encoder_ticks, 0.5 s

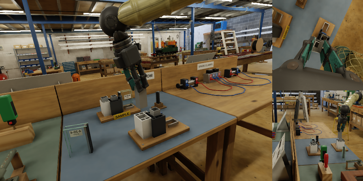R joints 127 28 56 94 -70 -90 -39, 779 -162 229, 2 -33 -94, -100 -4 -1, 29. Torso joints 569. Camera 348 118 350, 82 -50 -27, -54 -83 -9
3496,2362,2683,3115,1250,1020,1608,29,569

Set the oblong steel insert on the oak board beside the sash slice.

3485,2347,2665,3119,1277,1028,1710,0,570
